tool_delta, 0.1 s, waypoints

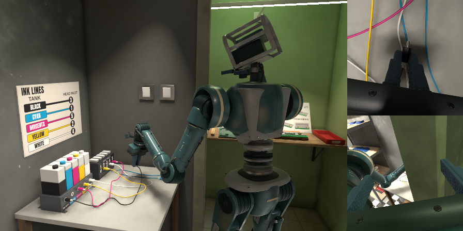R 323 6 1389, -89 14 -44, -45 0 90, 110. L -201 486 1202, -23 96 18, 68 3 73, 13. Base. Camera 570, 0 18 98, 100 -1 0

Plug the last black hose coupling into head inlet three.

R500500500 L522487505503500483487 B500501500
